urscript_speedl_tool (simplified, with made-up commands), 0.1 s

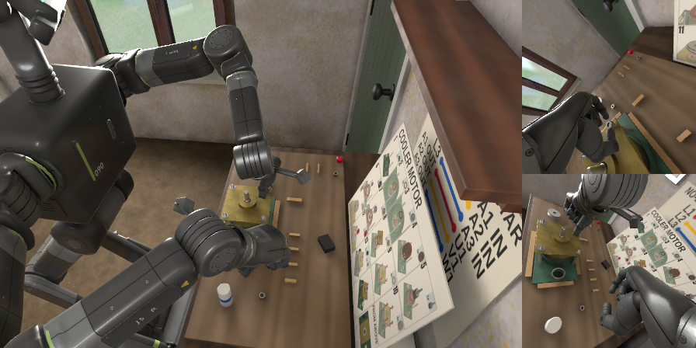R -19 581 340, -1 100 -1, 75 1 66, 9, tips 18 30 106, 18 64 108, 6 43 74, -10 40 66, -21 39 60. L -5 639 591, -12 99 4, -31 0 -95, 10, tips 17 -29 106, 18 -64 108, 6 -44 74, -10 -41 66, -21 -39 59. Base. Camera 744, -2 70 71, 100 3 0

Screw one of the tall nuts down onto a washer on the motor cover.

right: speedl(in_tool([0.000, 0.000, 0.000, 0.00, 0.00, 0.00]), a=5)
right: rq_move(232)
right: set_thumb([0.000, 0.000, 0.000])
right: set_index([0.000, 0.000, 0.000])
right: set_middle([0.000, 0.000, 0.000])
right: set_ring([0.000, 0.000, 0.000])
right: set_little([0.000, 0.000, 0.000])
left: speedl(in_tool([0.000, 0.000, 0.000, 0.00, 0.00, 0.00]), a=5)
left: rq_move(232)
left: set_thumb([0.009, -0.029, -0.001])
left: set_index([0.005, 0.024, 0.001])
left: set_middle([0.000, 0.000, 0.000])
left: set_ring([0.000, 0.000, 0.000])
left: set_little([0.000, 0.000, 0.000])
set_base([0.000, 0.000, 0.00])
